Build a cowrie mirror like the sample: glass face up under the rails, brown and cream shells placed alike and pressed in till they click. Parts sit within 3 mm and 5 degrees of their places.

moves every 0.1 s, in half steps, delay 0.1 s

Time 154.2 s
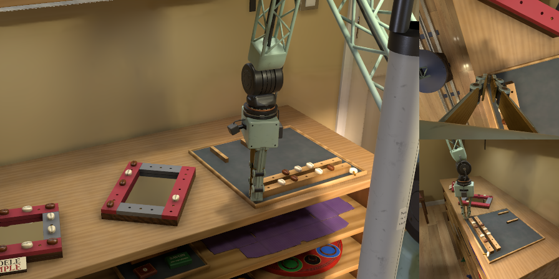C526 R534717613500600500488500599011e552524571

hold
R500500500500500500490
hold
hold
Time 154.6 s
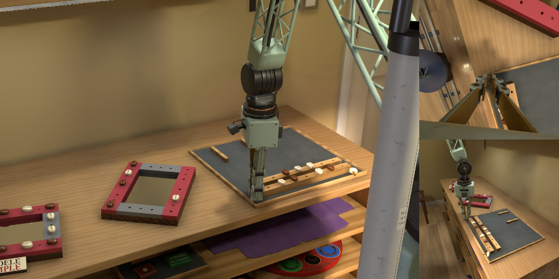C526 R534717613500600500488500599011e552524571

hold
hold
hold
hold
hold
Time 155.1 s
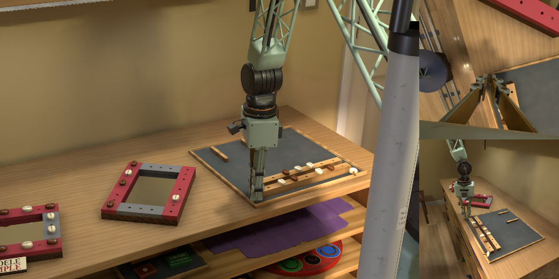C526 R534717613500600500488500599010e551524571

R500482500
R500464503
R497448515500506497500
R494452534499514496500
